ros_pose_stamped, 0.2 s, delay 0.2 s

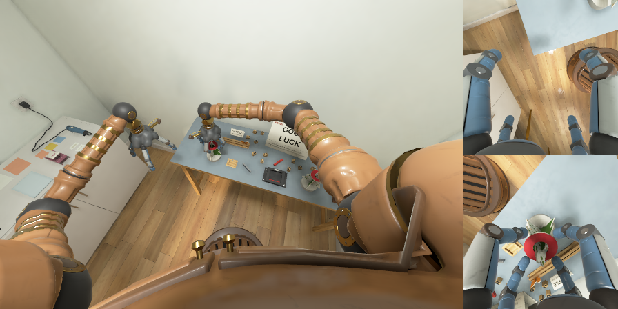R 701 0 133, 0 0 -100, 89 -46 0, 77, tips 0 -48 179, 48 0 179, 0 48 179, -48 0 179. L 661 323 214, 0 0 -100, 0 -100 0, 195, tips 0 110 179, 110 0 179, 0 -110 179, -110 0 179. Camera 107 -11 938, 52 -10 -84, -19 -98 0
right_pose: {position: {x: 0.7006, y: 0.0004, z: 0.1332}, orientation: {x: -0.855, y: -0.519, z: 0.000, w: 0.000}}
right_gripper: {position: 0.0768}
right_thumb: {thumb_x: 0.0000, thumb_y: -0.0485, thumb_z: 0.1790}
right_index: {index_x: 0.0478, index_y: -0.0004, index_z: 0.1786}
right_middle: {middle_x: 0.0004, middle_y: 0.0479, middle_z: 0.1788}
right_ring: {ring_x: -0.0482, ring_y: 0.0000, ring_z: 0.1791}
left_pose: {position: {x: 0.6612, y: 0.3234, z: 0.2139}, orientation: {x: 1.000, y: 0.000, z: -0.001, w: 0.000}}
left_gripper: {position: 0.1954}
left_thumb: {thumb_x: 0.0000, thumb_y: 0.1097, thumb_z: 0.1788}
left_index: {index_x: 0.1098, index_y: 0.0000, index_z: 0.1788}
left_middle: {middle_x: 0.0000, middle_y: -0.1098, middle_z: 0.1788}
left_ring: {ring_x: -0.1098, ring_y: 0.0000, ring_z: 0.1788}

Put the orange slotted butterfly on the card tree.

right_pose: {position: {x: 0.7006, y: 0.0006, z: 0.1412}, orientation: {x: -0.855, y: -0.519, z: 0.000, w: 0.000}}
right_gripper: {position: 0.0830}
right_thumb: {thumb_x: 0.0000, thumb_y: -0.0514, thumb_z: 0.1790}
right_index: {index_x: 0.0511, index_y: -0.0004, index_z: 0.1786}
right_middle: {middle_x: 0.0004, middle_y: 0.0513, middle_z: 0.1788}
right_ring: {ring_x: -0.0515, ring_y: 0.0000, ring_z: 0.1790}
left_pose: {position: {x: 0.6611, y: 0.3235, z: 0.2139}, orientation: {x: 1.000, y: 0.000, z: -0.001, w: 0.000}}
